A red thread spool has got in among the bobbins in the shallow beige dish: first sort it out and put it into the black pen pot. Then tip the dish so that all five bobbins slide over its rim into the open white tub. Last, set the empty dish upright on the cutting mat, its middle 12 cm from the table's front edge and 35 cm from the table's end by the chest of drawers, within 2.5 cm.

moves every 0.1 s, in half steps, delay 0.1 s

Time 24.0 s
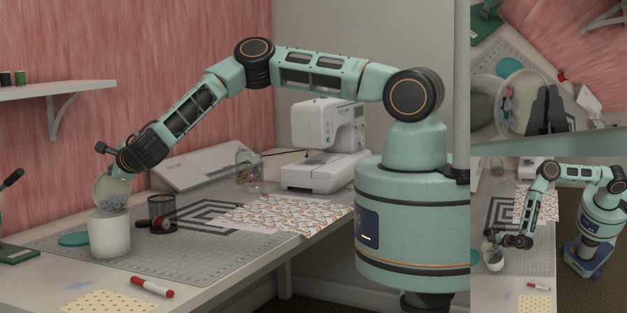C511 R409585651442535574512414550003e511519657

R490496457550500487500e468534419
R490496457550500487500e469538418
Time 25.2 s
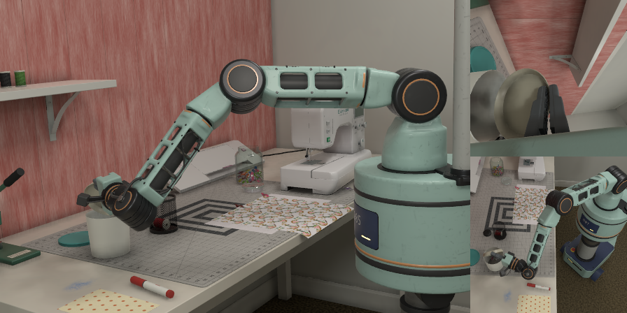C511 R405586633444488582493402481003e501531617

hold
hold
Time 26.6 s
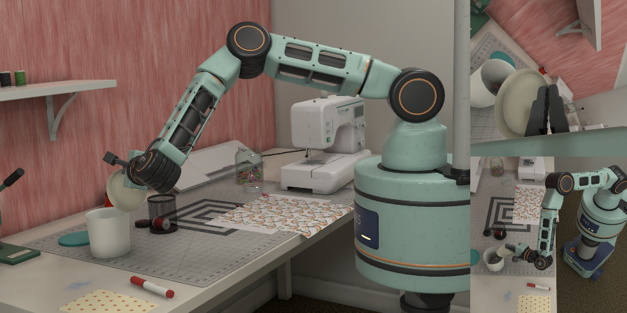C511 R425579629452513587521406526003e506510627

R567524489457510526500e513476543
R566530487458510527500e513484546
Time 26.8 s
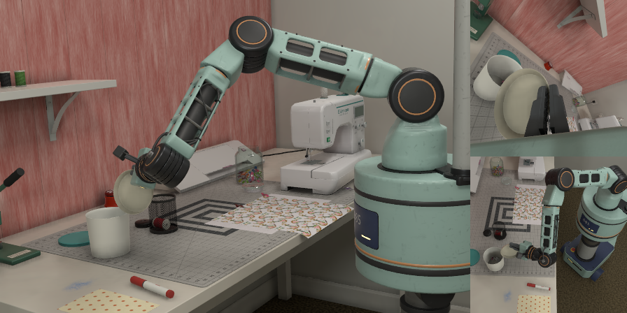C511 R432581628453522585530413539003e507507629

R565534486458508525500e511492547
R563540487458508525500
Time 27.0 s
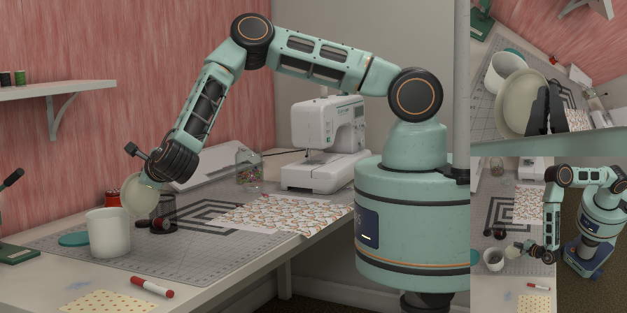C511 R436582627453527584536419546003e508505633

R560544489458508525500
R559548488457510526500
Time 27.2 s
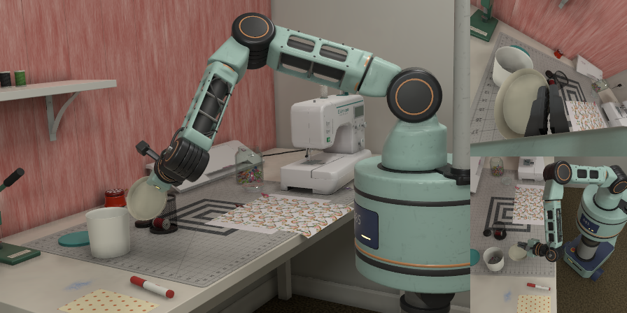C511 R442586625453535581544430557003e509505637

R556552487457510526500
R556554487457510526500e506520551
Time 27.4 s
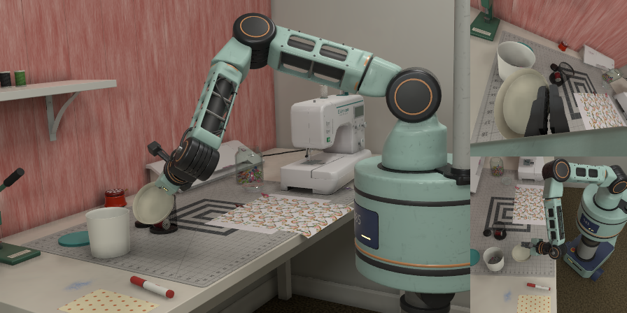C511 R447590624452541577551441563003e510505641

R553558487458508525500e506524551
R551560488458508525500e505534552
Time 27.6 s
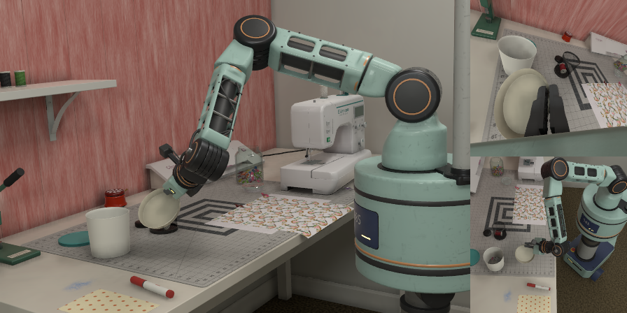C511 R451595623451547573557454568003e510506644

R549564488458508525500e505538549
R547566486457508526500e505542549
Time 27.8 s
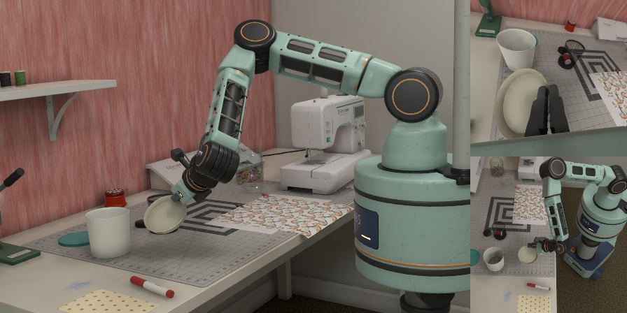C511 R456600622449552568561466572003e511508649

R545570486457508526500e504552548
R540572487457508526500e505556549
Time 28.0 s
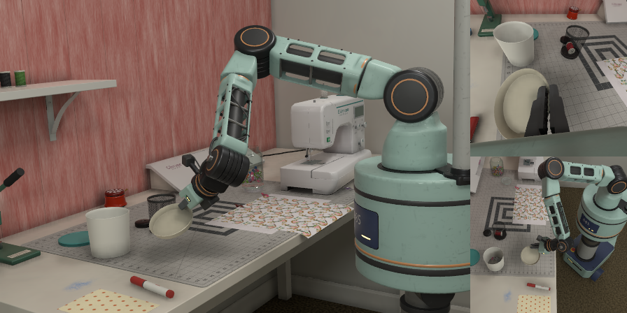C511 R459606621446556563565480573003e511512653

R537576486458508525500e504566548
R533578487460508526500e504572545
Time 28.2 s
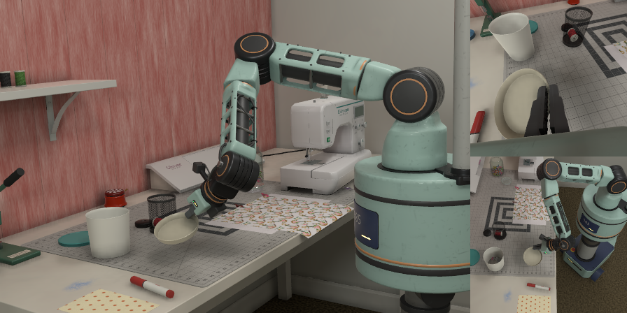C511 R463612620443559557567494574003e512516657

R530582487460508526500e506580544
R526586488461508525500e507584538
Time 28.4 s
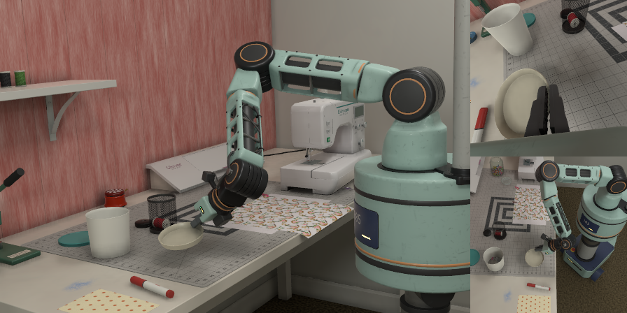C511 R465618619440561552569507572003e512522661

R519580493471506518500e505576526
R511570494480504510500e501562512
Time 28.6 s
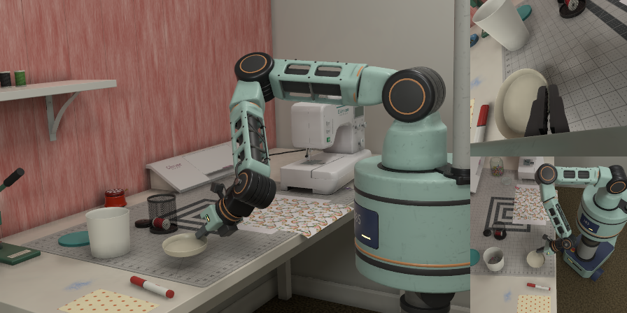C511 R468626618437562546570520569003e512529664

R505554496e498544501
R502540499e498534497
